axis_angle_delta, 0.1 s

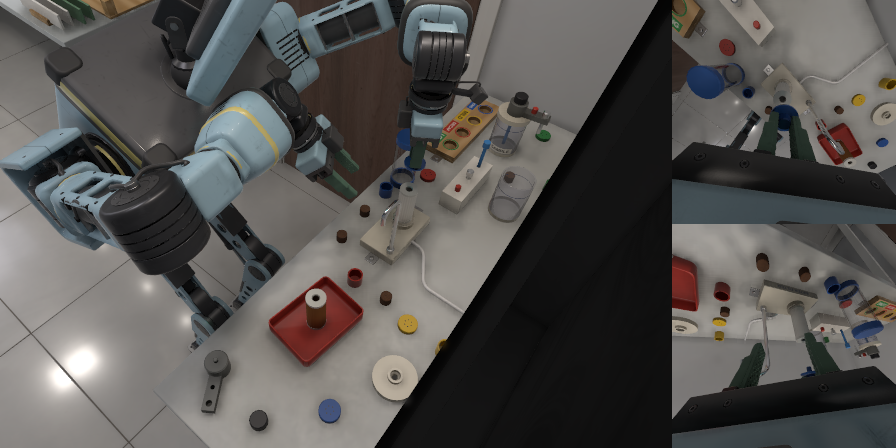R 412 88 176, 56 32 -76, -50 87 0, 56. L 498 174 216, 0 0 -100, 50 -87 0, 17. Base. Camera 728 -444 821, -34 52 -78, 82 57 2

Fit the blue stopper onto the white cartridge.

right position: 0.0 0.0 0.0
left position: -0.1 0.3 -2.3; gripper: 0.0
base: 0.0 0.0 0.0
